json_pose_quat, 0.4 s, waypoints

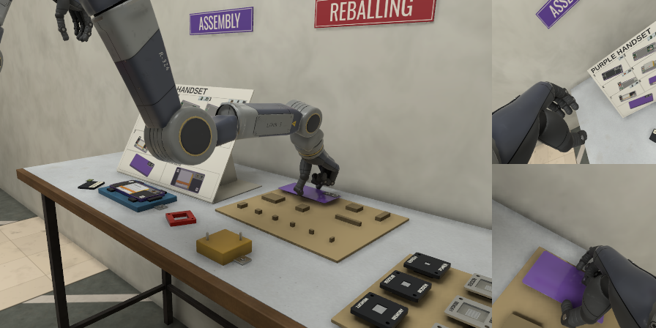R 582 -410 19, 7 16 -98, 92 -39 0, 38, tips 15 10 114, 15 83 114, 7 44 71, -10 40 63, -21 40 57. L 513 255 396, -1 0 -100, -96 26 1, 38, tips 15 -21 125, 21 -74 125, 4 -73 125, -13 -73 121, -28 -76 109. Base. Camera -350 -633 335, 89 38 -25, 40 -92 1
{"right": {"position": [0.582, -0.410, 0.019], "rotation": [0.050, -0.830, -0.551, -0.075], "gripper": 0.038, "thumb": [0.015, 0.010, 0.114], "index": [0.015, 0.083, 0.114], "middle": [0.007, 0.044, 0.071], "ring": [-0.010, 0.040, 0.063], "little": [-0.021, 0.040, 0.057]}, "left": {"position": [0.513, 0.255, 0.396], "rotation": [0.002, 0.606, -0.795, -0.002], "gripper": 0.038, "thumb": [0.015, -0.021, 0.125], "index": [0.021, -0.074, 0.125], "middle": [0.004, -0.073, 0.125], "ring": [-0.013, -0.073, 0.121], "little": [-0.028, -0.076, 0.109]}, "base": [0.000, 0.000, 0.000]}

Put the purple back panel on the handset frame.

{"right": {"position": [0.583, -0.411, 0.034], "rotation": [0.049, -0.830, -0.551, -0.075], "gripper": 0.023, "thumb": [0.015, 0.017, 0.113], "index": [0.015, 0.077, 0.112], "middle": [0.007, 0.044, 0.067], "ring": [-0.010, 0.040, 0.059], "little": [-0.021, 0.040, 0.055]}, "left": {"position": [0.514, 0.255, 0.396], "thumb": [0.016, -0.020, 0.124], "middle": [0.005, -0.073, 0.125], "ring": [-0.013, -0.074, 0.122]}}
